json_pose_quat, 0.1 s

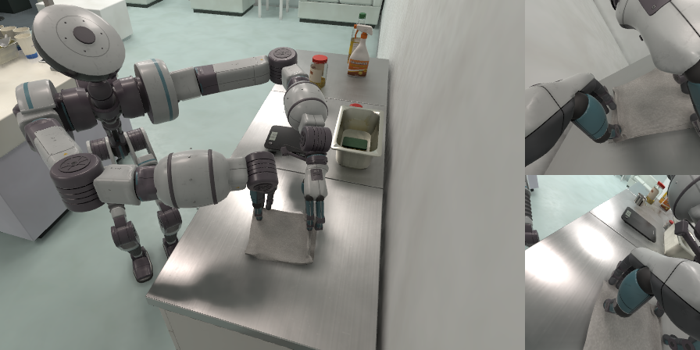R 672 335 24, 9 -9 -99, -73 67 -13, 36, tips 21 30 153, 30 86 154, 6 86 155. L 788 445 30, 28 -15 -95, -85 42 -32, 37, tips 20 -29 153, 30 -86 154, 6 -87 154. Camera 1319 -7 805, -67 36 -66, 47 88 0
{"right": {"position": [0.672, 0.335, 0.024], "rotation": [0.024, -0.399, 0.915, -0.058], "gripper": 0.036, "thumb": [0.021, 0.030, 0.153], "index": [0.030, 0.086, 0.154], "middle": [0.006, 0.086, 0.155]}, "left": {"position": [0.788, 0.445, 0.030], "rotation": [0.082, -0.519, 0.840, -0.137], "gripper": 0.037, "thumb": [0.020, -0.029, 0.153], "index": [0.030, -0.086, 0.154], "middle": [0.006, -0.087, 0.154]}}

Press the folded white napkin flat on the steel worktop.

{"right": {"position": [0.673, 0.335, 0.027], "rotation": [0.024, -0.399, 0.915, -0.059], "gripper": 0.037, "middle": [0.006, 0.087, 0.155]}, "left": {"position": [0.788, 0.445, 0.028], "rotation": [0.083, -0.519, 0.840, -0.137], "gripper": 0.039, "thumb": [0.019, -0.027, 0.153], "index": [0.030, -0.087, 0.154], "middle": [0.006, -0.087, 0.155]}}
